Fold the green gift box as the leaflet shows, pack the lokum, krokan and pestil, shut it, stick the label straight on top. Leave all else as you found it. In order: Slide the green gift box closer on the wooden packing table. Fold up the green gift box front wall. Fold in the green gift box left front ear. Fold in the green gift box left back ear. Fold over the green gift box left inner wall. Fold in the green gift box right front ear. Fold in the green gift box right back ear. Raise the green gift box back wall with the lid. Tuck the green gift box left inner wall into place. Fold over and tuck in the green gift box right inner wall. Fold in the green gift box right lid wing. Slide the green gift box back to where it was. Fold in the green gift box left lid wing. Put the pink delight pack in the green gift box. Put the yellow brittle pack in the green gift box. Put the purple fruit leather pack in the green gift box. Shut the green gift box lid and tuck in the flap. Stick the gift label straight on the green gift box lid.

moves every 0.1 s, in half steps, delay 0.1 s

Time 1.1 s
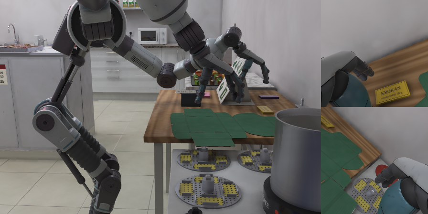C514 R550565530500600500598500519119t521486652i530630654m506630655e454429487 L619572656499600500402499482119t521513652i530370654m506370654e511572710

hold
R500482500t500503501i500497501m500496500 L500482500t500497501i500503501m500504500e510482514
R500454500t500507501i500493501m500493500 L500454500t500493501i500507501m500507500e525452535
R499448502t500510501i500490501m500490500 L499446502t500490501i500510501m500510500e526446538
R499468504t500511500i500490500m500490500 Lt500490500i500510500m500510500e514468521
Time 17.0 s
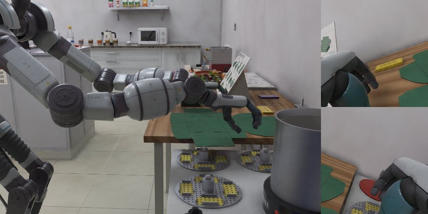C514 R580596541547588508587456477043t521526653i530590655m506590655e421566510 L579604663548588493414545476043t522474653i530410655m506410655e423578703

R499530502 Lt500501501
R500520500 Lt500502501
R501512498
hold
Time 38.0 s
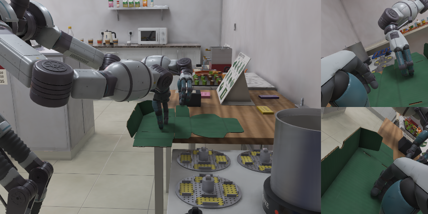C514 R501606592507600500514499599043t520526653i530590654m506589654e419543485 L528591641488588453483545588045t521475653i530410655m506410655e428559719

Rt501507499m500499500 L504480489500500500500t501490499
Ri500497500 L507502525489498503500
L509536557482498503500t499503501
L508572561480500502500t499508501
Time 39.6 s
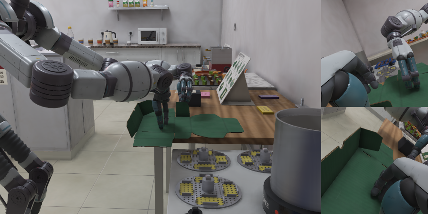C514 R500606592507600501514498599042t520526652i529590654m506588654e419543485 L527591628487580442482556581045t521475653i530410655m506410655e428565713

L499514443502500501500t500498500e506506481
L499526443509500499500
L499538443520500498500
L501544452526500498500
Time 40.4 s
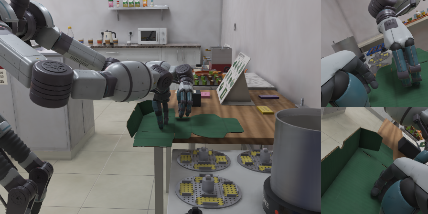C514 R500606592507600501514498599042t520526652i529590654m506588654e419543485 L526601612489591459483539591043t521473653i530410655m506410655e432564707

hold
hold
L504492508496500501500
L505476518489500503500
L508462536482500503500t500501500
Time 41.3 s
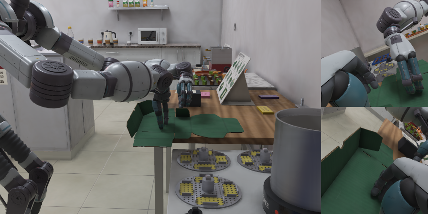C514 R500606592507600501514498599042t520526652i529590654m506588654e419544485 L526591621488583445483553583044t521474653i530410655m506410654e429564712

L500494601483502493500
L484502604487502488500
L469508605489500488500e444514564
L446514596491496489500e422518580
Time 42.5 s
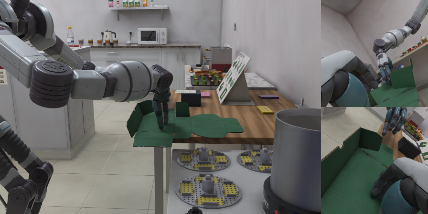C514 R500606592507600501514498599042t520526652i529590654m506588654e419544485 L493595674511570429488572569044t521474653i530410655m506410655e377572752

L460534513
L483522501
L496512499
hold
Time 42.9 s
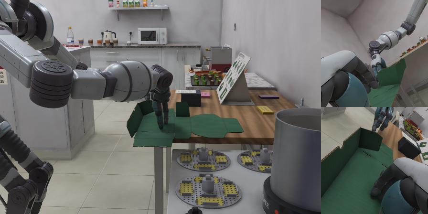C514 R500606592507600501514498599042t520526652i529590654m506588654e419543485 L485600677513569429489572568044t521474653i530410655m506410654e371573753

hold
hold
R504504499
hold
Rt501504500
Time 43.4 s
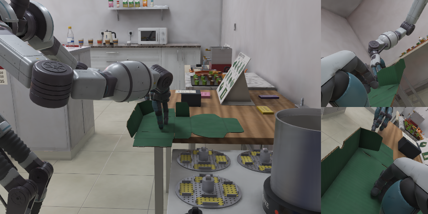C514 R501606592506600501513498599037t521530652i529588654m506588654e419544485 L485601677512569429488572568044t521474653i530410655m506410654e371573753

Ri500499500
hold
Ri500499500
Ri500499500
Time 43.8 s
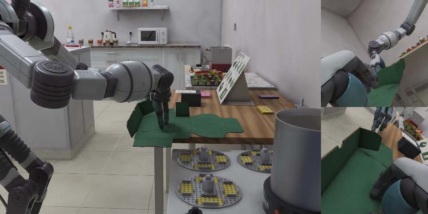C514 R501606592507600501513498599034t521532652i530587654m506588654e419544485 L485601677512569429488572568044t521474653i530410655m506410654e371573753

R500500500
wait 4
Rt500499500 L494516498
Rt500496500i500503500m500502500 L489530494
R500502500t500493501i500505501m500504501 L491542489
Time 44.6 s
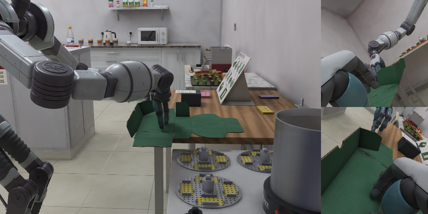C514 R501606592507600501514498599034t521532652i530586654m506588654e419544485 L484603677512569429488572568044t521474653i530410655m506410654e371574753

Rt500493501i500505501 L497538482
Rt500495501 L503530471
Rt500496501m500501500 L509516465
Rt500496501i500501500 L514498469
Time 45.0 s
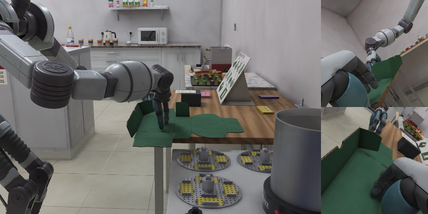C514 R501606592507600501514498599045t521526653i530591655m506592655e419544485 L484609672512569429488572568044t521474653i530410655m506410654e371578749

Rt500496500 L515482480e517494499
L509470490
Rt501497500 L504462493
L510442488500504506500
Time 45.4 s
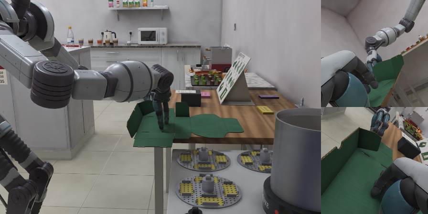C514 R501606592507600501514498599048t521524653i530592655m506592655e419544485 L486606669512569429488572568044t521474653i530410655m506410654e374577750

L522422482499510510500
L529410467502512513500e565466500
L532414453506512514500e573462496
L530420438510512514500
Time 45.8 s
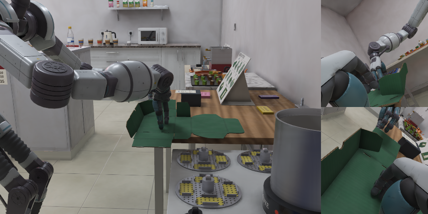C514 R501606592507600501514498599049t522522653i529592655m506592655e419543485 L490590664502571429487570570045t521475653i530410655m506410655e385571750

Rt500501500 L529430427512512514500t500498500
Ri501500500 L527444414515508513500
L527454408515504511500
Rt501502500 L526468405514500509500e565482466
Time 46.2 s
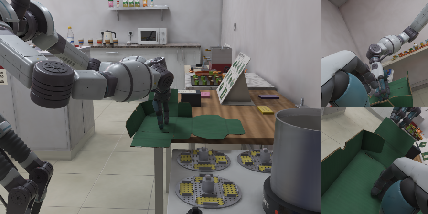C514 R501606592507600501514498599049t521522653i530592655m506592655e419543485 L495578649490577436486562577045t521475654i530410655m506410654e401566744

L525478407510496507500t500498499e555488465
Rt501503500 L517492413e541498465
Rt502503500i499500500 L508500423t500498499
L498512439500504494500t500498500
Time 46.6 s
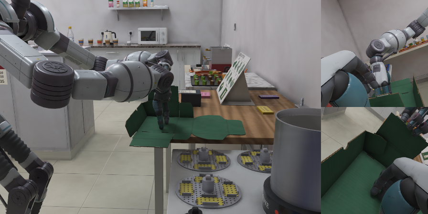C514 R501606592507600501513498599048t521523653i530592655m506592655e419543485 L499574631487580442482556581044t522474653i530410655m506410654e410565736

L493520450498508487500
L491528455499510485500
L491538455499510485500t499500500
Rt502502499 L491548463499510485500
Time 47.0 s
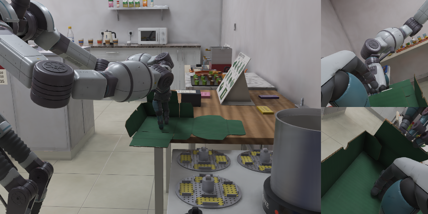C514 R501606592507600501513498599048t521524653i529592655m506592655e419543485 L498578621490581442491557581042t522472653i530410655m506410655e412569730

L490554472498510487500
L494540486498510487500t498502501
Rt500501500i501500500 L495516496498510487500t498504501e500506494
Rm500503500 L498490508497508491500t497507502e501494509
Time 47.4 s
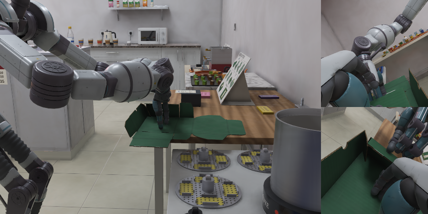C514 R501606592507600501514498599045t522525652i529593655m506590654e418544485 L497584617494581442502558581038t523468652i530410655m506410655e412572727

Rt500500501 L502462528t497509502
R501502498 L507450559494500498500t498508501
R495496494i500499500 L508454582t498506501
R488466484504500499500t499499500m500499500 L505456571506498495500t499503500
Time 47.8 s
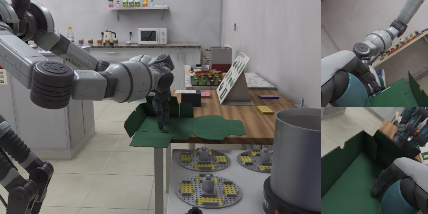C514 R501606591507600501514498599046t523526653i530592655m506593655e418544485 L497576624496580441506560580046t520476654i530410655m506410654e411568733

R482430471509500499500t499498500 L503444543522496490500t500501500
R468416448520502498500 L498440508533494487500t501497499e520430538
R451430430528500498500 L495450482538492487500t502496499
R439442420534500498500e399496414 L492472445538492487500
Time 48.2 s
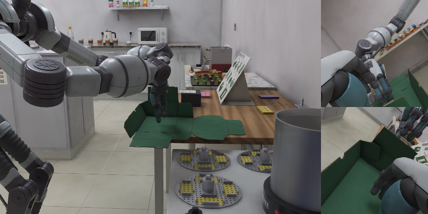C514 R496593585508599510514489598047t522524653i530592655m506592654e408541473 L498567632502589454507546588047t520477654i530410655m506410654e414556740

R437446421536500499500i500501500e394498418 L492494418536490484500t501498500
R435452435540500500500e392504430 L494522412536490484500
R430464450540500500500e395510442 L498546426536490486500
R428470469540500498500 L503576451533492489500
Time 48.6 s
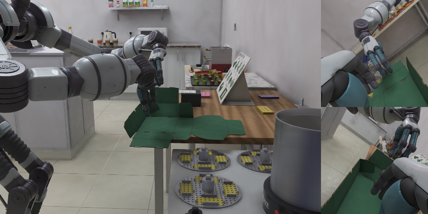C514 R483582572509594534514465593047t522524653i530592655m506592654e387541458 L497568618514597479504521598044t521474653i530410655m506410654e424550733

R425480478540500498500 L506604475526492491500
R425492487542498499500 L509618492517494493500
R430510490540498500500 L504618499
R449548494529500501500e440542498 L501612498503500497500e479538493
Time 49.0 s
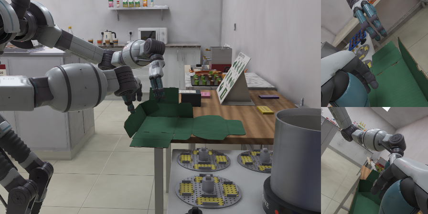C514 R468578568511581558513441580047t522524653i530592655m506592654e369546453 L499588614520598496500504600044t521474653i530410655m506410654e424556729

R471580497516500501500e463544509 L500602500e480534496
R489582501e485540514 L500576500e485524495
R498560499e496528513 L502552501
R500528500 L500530500
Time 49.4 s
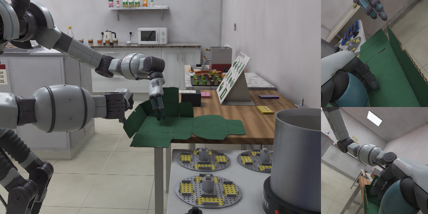C514 R463590568511574566513433573047t522525653i530592655m506592654e364553454 L499606614520598497500503600044t521474653i530410655m506410654e421561728

R499512502500500500500 L499528502
R502504501t500499500 L500528500
L502528501
hold
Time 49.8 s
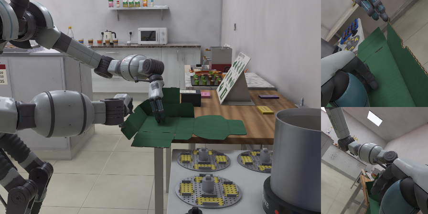C514 R463593568511574566513433573047t521524653i530592655m506592654e364554455 L499606614521598497500503600044t520474653i529411655m506410654e421561728

Rt500499500 Li501499500
Lt502500500
Rt501499500 Lt503500501
hold
R508502501 Lt503499501
Li501499501
hold
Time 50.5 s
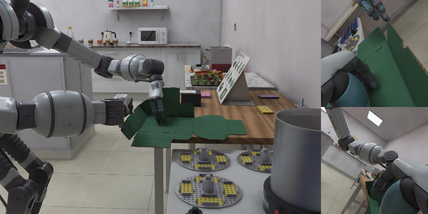C514 R463593568511574566513433573048t521524653i530592655m506592654e364554455 L499606614521598498499502600044t520474653i530410654m506410654e421561727

Lt503500501
hold
Lt504500500
R504500499t500502500i500497500m500498500 Li501499500
R506490500t500504500m500499500
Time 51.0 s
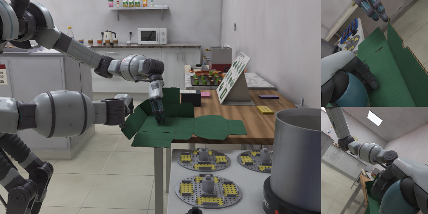C514 R463593568511574566513433573048t521524653i530592655m506592654e364554455 L499606614521598498500503600044t521474653i530411655m506410654e421561727

R506472500t501510499i499494499m500497499
R508450501t501515498i499491498m500495499 Lt504499501
R500440500t500498500i500501500m500500501 Li501498500
R482448503m500502501e490466480
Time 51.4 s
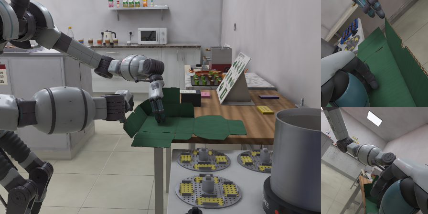C514 R464586568511574566513433573030t522535652i529584653m506587654e365551453 L499606614521598498500503600044t521474653i530410654m506410654e421561727

R464470508e479468479
R459506510
R465538510 Li500499501
R483562507
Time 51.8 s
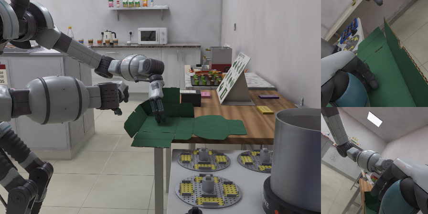C514 R457581569511575566513434574043t521526653i530590654m506590655e361547450 L499606614522598498500502600044t521474653i530410654m506410654e421561727

R497566503
R506554502 Lt505500501
R506534500e503510505
R504516499
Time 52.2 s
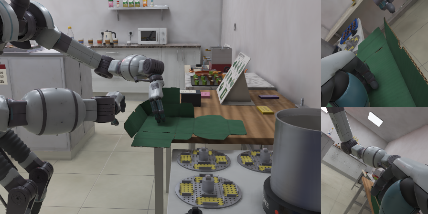C514 R455593570511574566513433573043t521526653i530590654m506590655e359553453 L499606614521598498500502600044t521474653i530410655m506410654e421561728

Lt505500500
hold
hold
R536504499500506500500 L501532503
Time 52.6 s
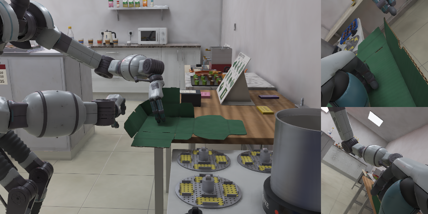C514 R455594570511574566513433573043t521526653i530590654m506590655e359552453 L499606614521598497500503600044t521474653i530410655m506410654e421562728

R566504496500510500500 L501534503
R576498493500506500500 L502536501
R564492489498498499500e543506518
R559490492500494500500e548504520
